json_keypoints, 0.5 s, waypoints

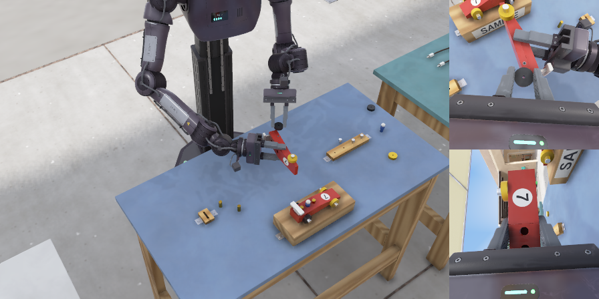R 629 19 130, 50 87 0, 0 0 -100, 44. L 546 40 182, 61 -25 -75, -37 -93 0, 29. Base. Camera 1680 -510 1396, -65 20 -73, 32 95 -3
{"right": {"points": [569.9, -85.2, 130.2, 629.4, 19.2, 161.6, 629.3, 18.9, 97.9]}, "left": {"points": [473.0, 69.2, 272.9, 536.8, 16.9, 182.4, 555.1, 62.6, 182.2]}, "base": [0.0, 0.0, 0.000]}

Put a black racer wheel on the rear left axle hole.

{"right": {"points": [567.1, -86.7, 131.4, 626.7, 17.6, 158.0, 626.8, 17.4, 104.4]}, "left": {"points": [469.8, 68.1, 275.0, 534.6, 17.9, 184.6, 551.2, 59.4, 184.5]}, "base": [16.3, 45.2, 0.136]}
